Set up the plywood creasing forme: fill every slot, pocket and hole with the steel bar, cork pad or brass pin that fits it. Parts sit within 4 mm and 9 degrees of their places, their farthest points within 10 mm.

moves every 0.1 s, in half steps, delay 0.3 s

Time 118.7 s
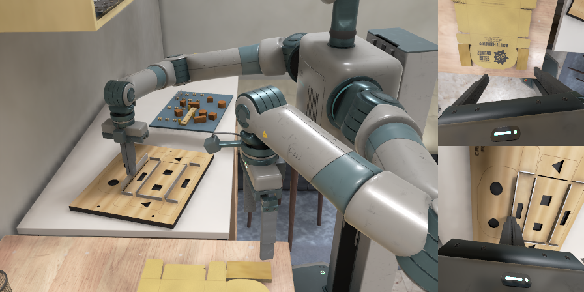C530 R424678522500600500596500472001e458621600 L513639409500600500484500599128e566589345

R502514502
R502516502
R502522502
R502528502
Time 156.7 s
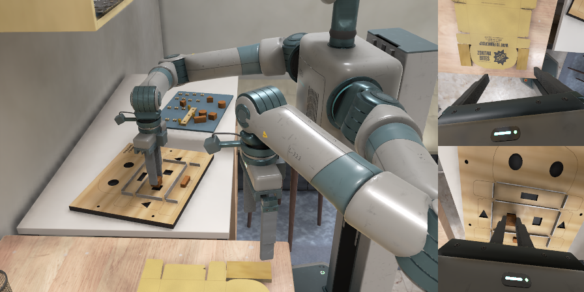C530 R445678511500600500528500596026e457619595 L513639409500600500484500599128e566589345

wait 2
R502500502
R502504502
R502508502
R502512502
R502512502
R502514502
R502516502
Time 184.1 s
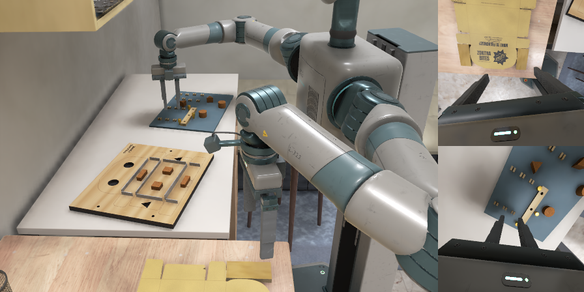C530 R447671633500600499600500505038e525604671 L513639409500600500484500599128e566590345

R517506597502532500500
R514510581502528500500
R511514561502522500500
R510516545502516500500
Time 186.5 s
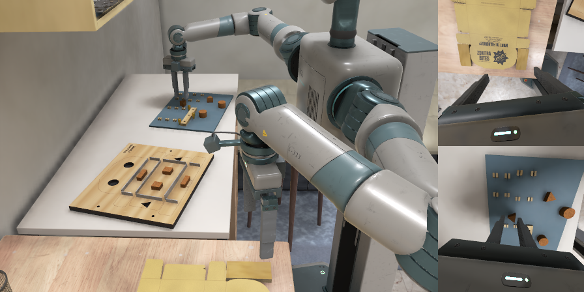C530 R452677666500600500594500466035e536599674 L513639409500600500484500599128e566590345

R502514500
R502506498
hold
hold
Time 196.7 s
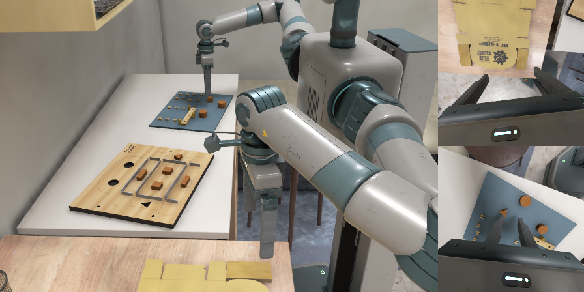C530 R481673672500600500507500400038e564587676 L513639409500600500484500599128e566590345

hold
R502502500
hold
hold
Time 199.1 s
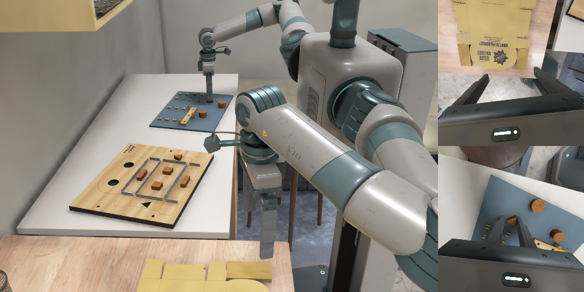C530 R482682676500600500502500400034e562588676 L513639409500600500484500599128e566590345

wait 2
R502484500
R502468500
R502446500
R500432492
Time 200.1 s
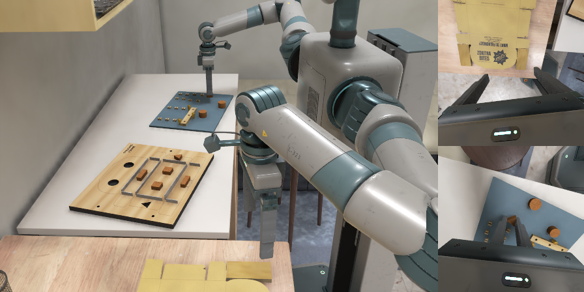C530 R482673676500600501502501400023e565586676 L513639409500600500484500599128e566590345

R471492374498474500500
R473496372498474500500
R473498372498476500500
R473498370498476500500
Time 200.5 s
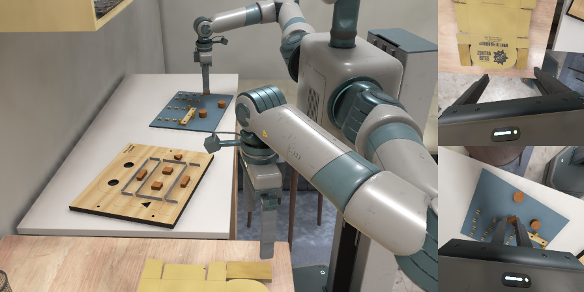C530 R477667657500600501515501401023e558590676 L513639409500600500484500599128e566590345

R471498370498476500500
R473500370500474500500
R473500372500474500500
R473498370498474500500
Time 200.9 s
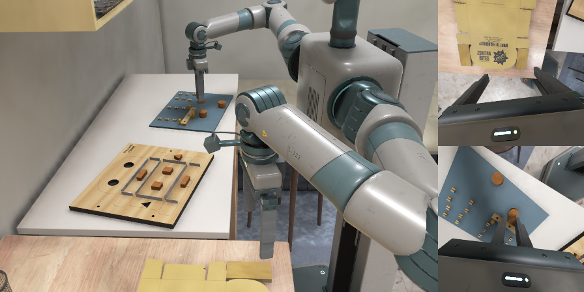C530 R472667634500600500530500405023e544595676 L513639409500600500484500599128e566590345

R473498372498476500500e380544461
R471498372498476500500
R471498372500476500500
R473498370500474500500
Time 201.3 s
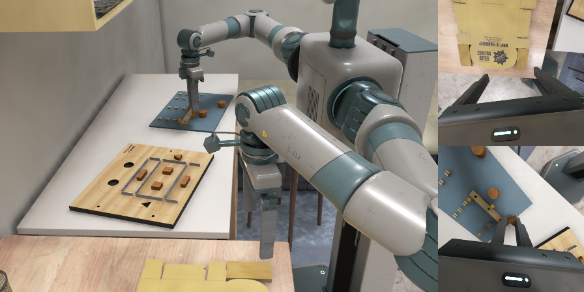C530 R467667611500600500545500411023e523604671 L513639409500600500484500599128e566590345

R473498370500474502500
R473498372498474502500
R473498372498476500500
R471498372498476500500
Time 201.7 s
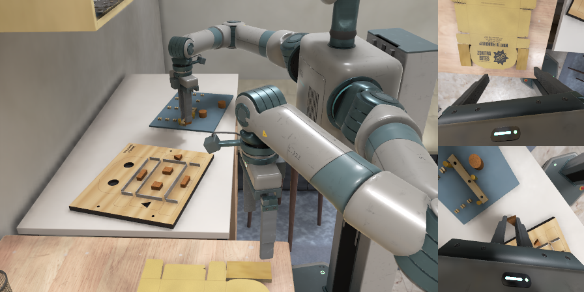C530 R461667588500600501558500419023e501611659 L513639409500600500484500599128e566590345

R471498372500476500500
R471498372500476502500e406508393
R473498372500474502500e412488389
R473498372498474502500e422480391
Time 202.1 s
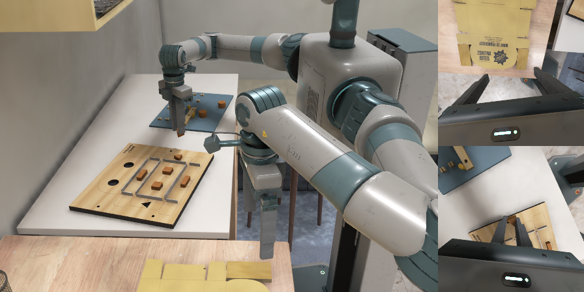C530 R456667565500600500570500428023e481616641 L513639409500600500484500599128e566590345

R473498374498474500500
R473498374498476500500
R473500374500476500500
R471498372500476502500
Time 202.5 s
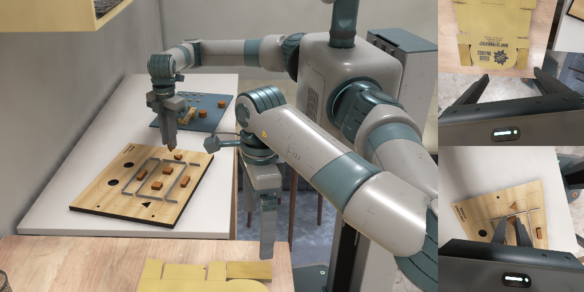C530 R451667542500600501580500440023e466614621 L513639409500600500484500599128e566590345

R471500372498476502500
R473500376498476502500
R474506384498476502500
R476512394498478502500
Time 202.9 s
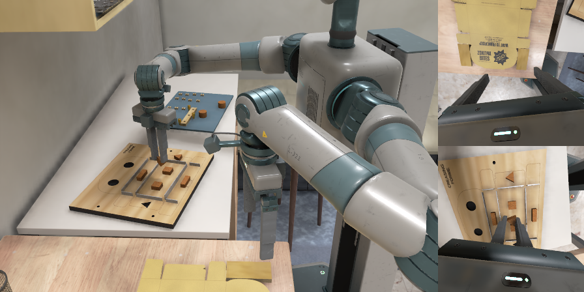C530 R445667519501600501588500453023e457614598 L513639409500600500484500599128e566590345

R481522413498482502500
R486530433498488502500
R490536461498492502500
R495536484e501514482
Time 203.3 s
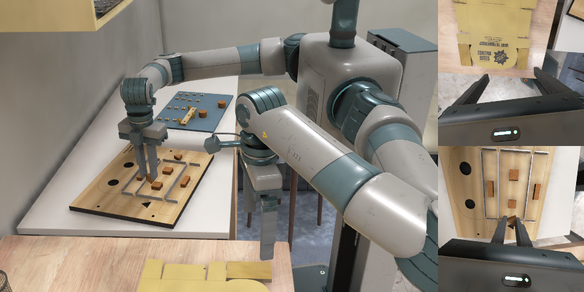C530 R441669498501600501594500467023e453615579 L513639409500600500484500599128e566590345

R500530496
R502520502
R502510502
hold
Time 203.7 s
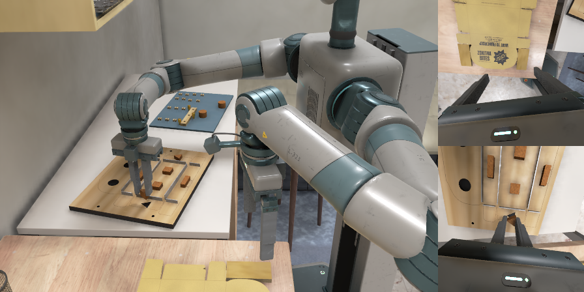C530 R439675491500600500596500471023e453618574 L513639409500600500484500599128e566590345

hold
hold
hold
hold
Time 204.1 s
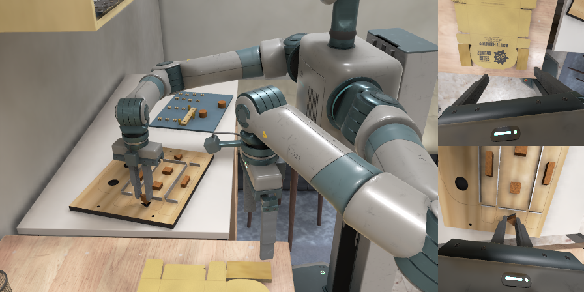C530 R439678491500600500596500471023e453618574 L513639409500600500484500599128e566590345

R502498504
R502498506
hold
hold
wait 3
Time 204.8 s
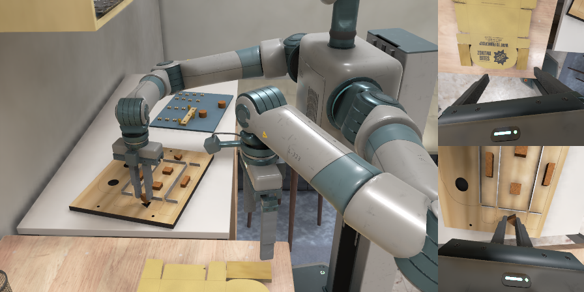C530 R439678491500600500596500471023e453618575 L513639409500600500484500599128e566590345

hold
R502502502
R502506500500498500500
R502510500
R502510502
R502512502
R502514502
R502518502
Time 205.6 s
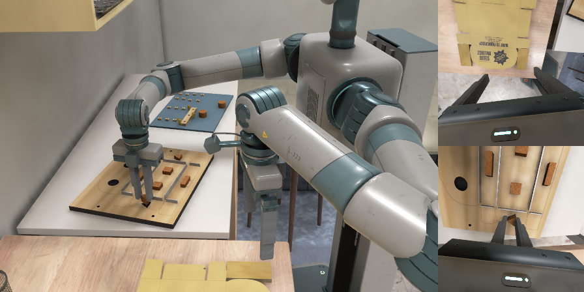C530 R439679491500600500596500472023e454619574 L513639409500600500484500599128e566590345

R502520502
R502524502
R502528502
R502522502
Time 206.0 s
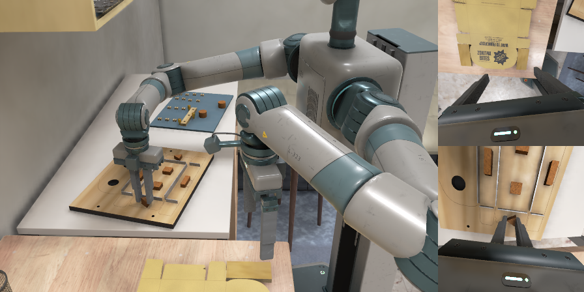C530 R439682491500600500596500472023e454621574 L513639409500600500484500599128e566590345

hold
hold
R502510502
R502502502500500500510
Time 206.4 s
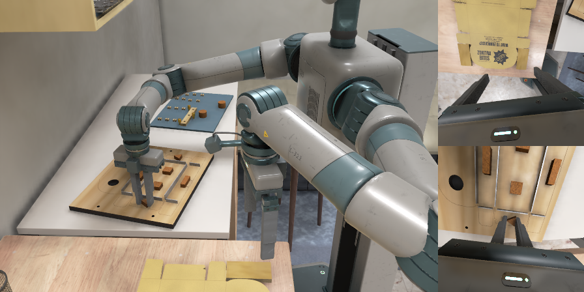C530 R439683491500600500596500472023e454622574 L513639409500600500484500599128e566590345

R502500502500500500506
R502492502
R502480502
R504466504
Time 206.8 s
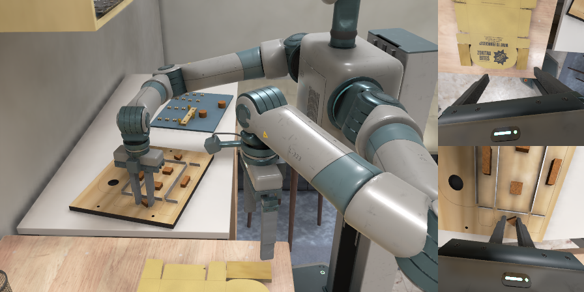C530 R439684491500600500596500472030e454622574 L513640409500600500484500599128e566590345

R505450514
R510442529500500500518
R519446561
R531458590
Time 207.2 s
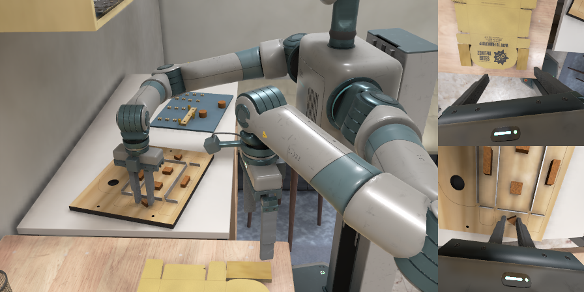C530 R439680491500600500596500472029e454620575 L513639409500600500484500599128e566590345

R540476616
R543488625e523494617
R545496631
R545498631
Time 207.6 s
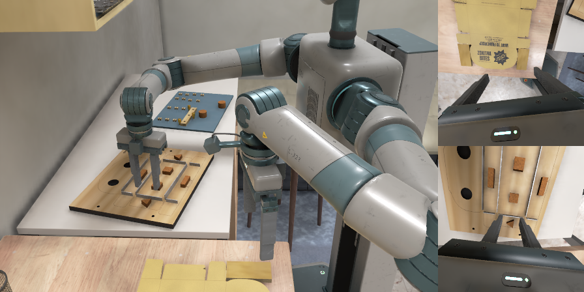C530 R442671502499600500596501472047e455616589 L513639409500600501484499599128e566590345

R545500631
R545500631
R545500631
R545498631
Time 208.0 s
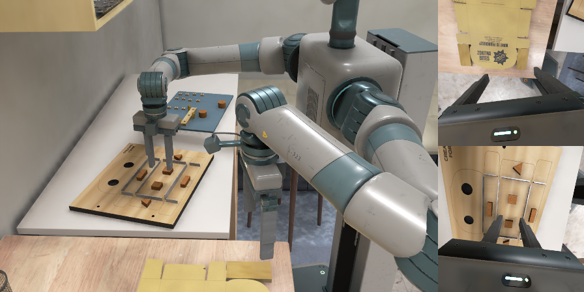C530 R450670525499600499596501472047e462616611 L513639409500600501484499599128e566590345

R545500631
R545498631
R545498629
R545498629
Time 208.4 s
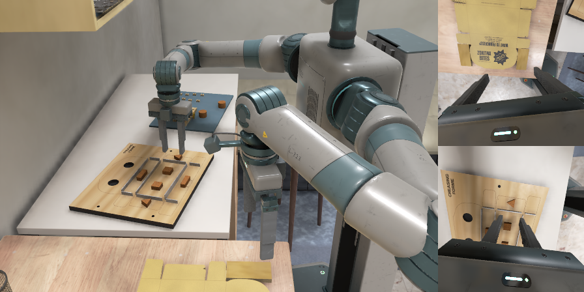C530 R458671548499600499596500472047e475615634 L513639409500600501484499599128e566590345

R545500629
R545498629
R545498629
R545498629
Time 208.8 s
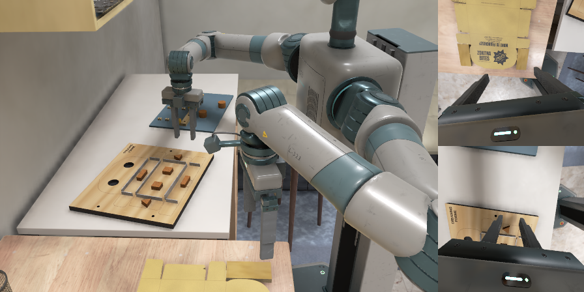C530 R465671571500600499596500472047e494612654 L513639409500600500484499599128e566590345

R543498629
R543498629
R543498629
R545500629
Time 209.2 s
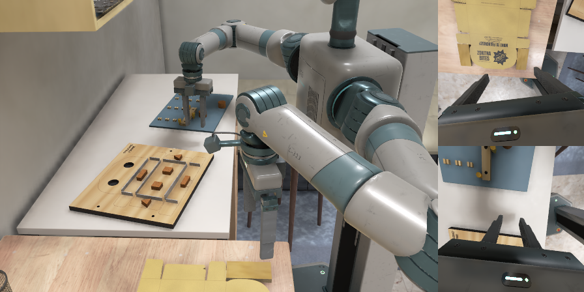C530 R473671594500600500596500472047e520605669 L513639409500600500484500599128e566590345

R545498627
R545498627e629456513
R543498627e618464505
R543498627e606470498
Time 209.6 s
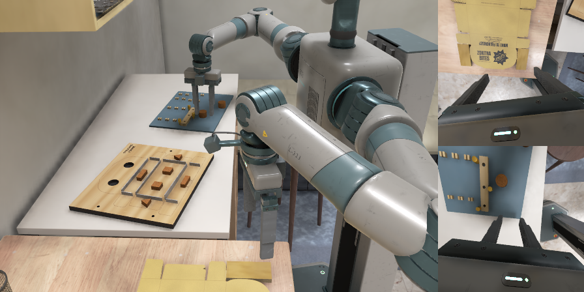C530 R480671617500600499596500472047e546595676 L513639409500600500484500599128e566590345

R541500618e594476495
R538502610e577478492
R535506594
R530510580
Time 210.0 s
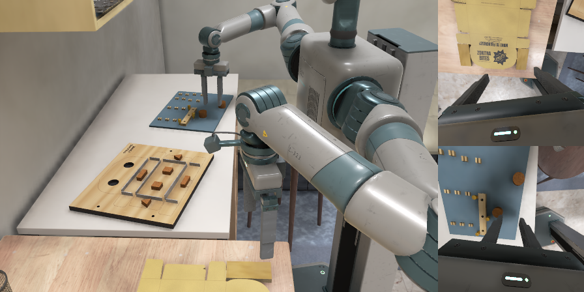C530 R488670640500600499596500472047e566589676 L513639409500600500484500599128e566590345

R523514559
R516516543502500500500
R509516525
R505514512
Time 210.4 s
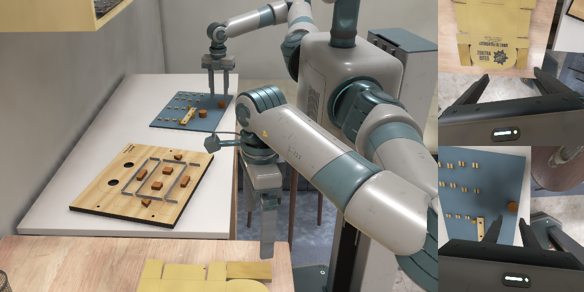C530 R494672657500600499596500472047e575586675 L513639409500600500484500599128e566590345

R504508504
hold
hold
hold
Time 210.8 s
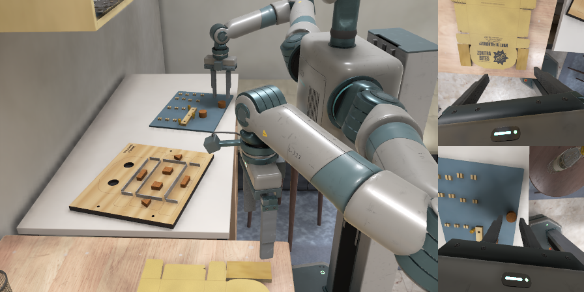C530 R495675661500600500596500472047e576586675 L513639409500600500484500599128e566590345

hold
hold
R502498498
R502498496
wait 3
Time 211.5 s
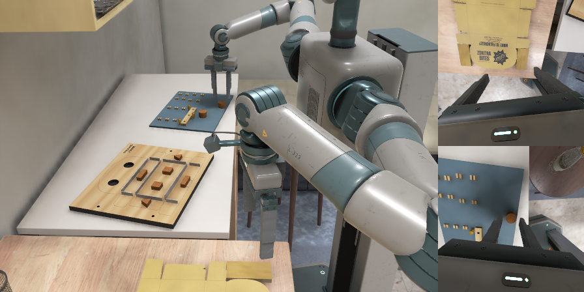C530 R495675661500600500596500472047e576586675 L513639409500600500484500599128e566590345

R502510500500500500496
R502522500
R502530500
R500528500
R502522498
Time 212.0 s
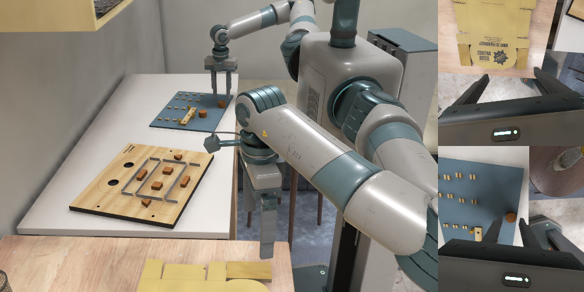C530 R495676661500600500596500472043e575586675 L513639409500600500484500599128e566590345

R502514498
hold
R502502500
hold
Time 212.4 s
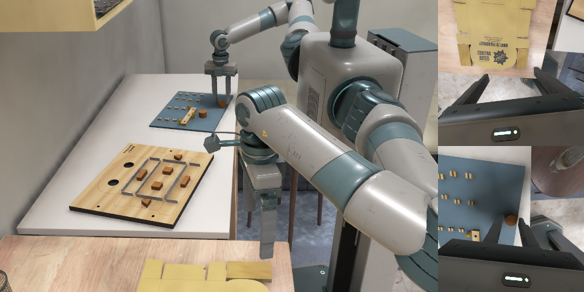C530 R495681661500600500596500472043e574586675 L513639409500600500484500599128e566590345

R500498500500500500460
R502498498500500500460
R502498498500500500468
hold
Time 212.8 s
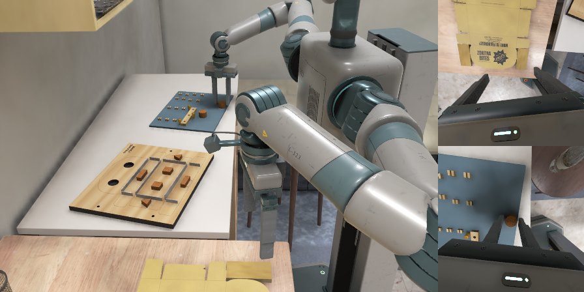C530 R495682661500600500596500472040e574586675 L513639409500600500484500599128e566590345

R502498500
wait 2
R502484500e510508501
R502468500e510502499
R502448500e514496497
R498434494e510496499
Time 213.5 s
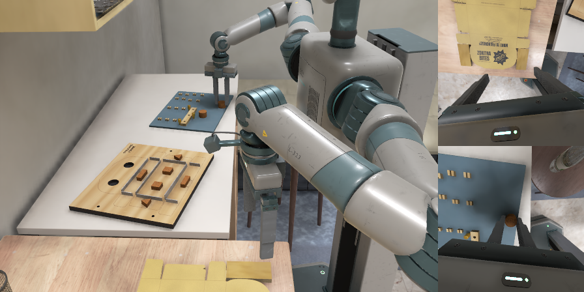C530 R495682661500600500596500472032e574587675 L513639409500600500484500599128e566590345

R482434469
R461446440
R443468413
R434482398
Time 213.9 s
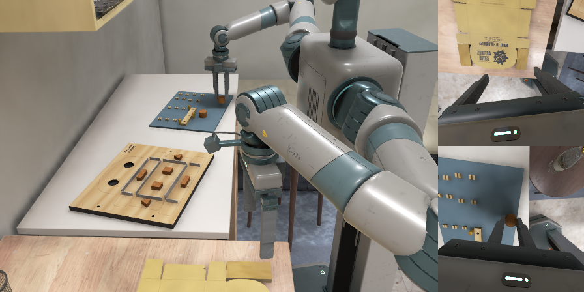C530 R495673661500600500596500472032e576586675 L513639409500600500484500599128e566590345

R430492394
R432496392
R432498392
R430498392
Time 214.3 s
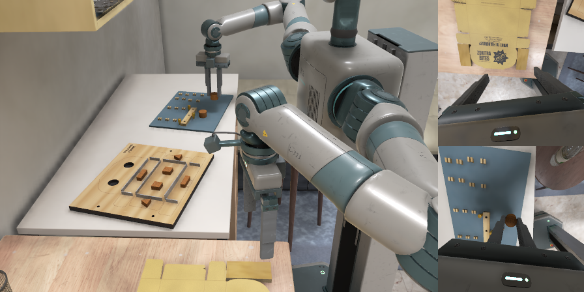C530 R484667646500600501596500472032e560590676 L513639409500600500484500599128e566590345

R428498392
R428498392
R430498392
R430498392
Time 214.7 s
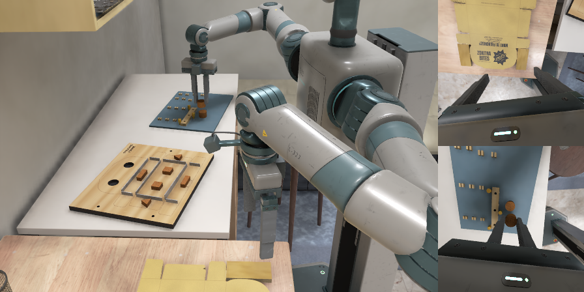C530 R472667626501600500596500472032e537598675 L513639409500600500484500599128e566590345

R430498392
R430498392500500502500
R430498392e382528431
R430498392e384518423
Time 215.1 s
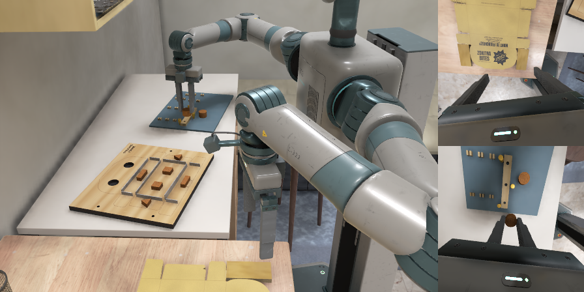C530 R458667607501600500596499472032e514606667 L513639409500600500484500599128e566590345

R432498394
R430498394
R430498394
R430498392
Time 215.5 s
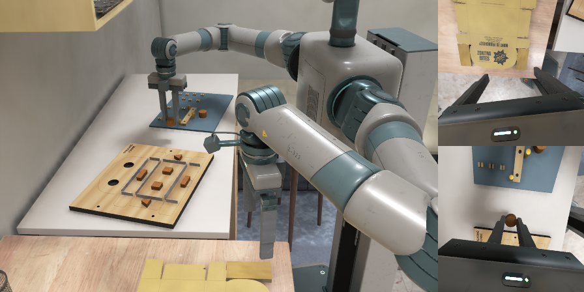C530 R445667588500600500596500472032e493610653 L513639409500600500484500599128e566590345

R430498392
R432500394
R435506402
R443514411
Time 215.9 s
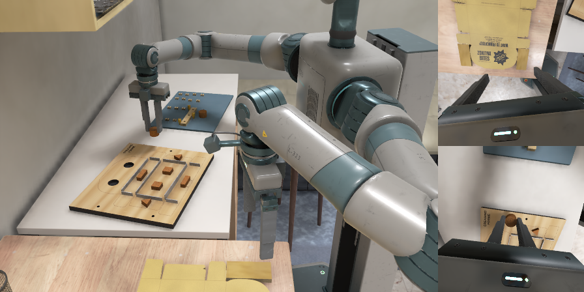C530 R432667568501600500596499472032e476613636 L513639409500600500484500599128e566590345

R452522427
R463530444
R478536467
R489536485
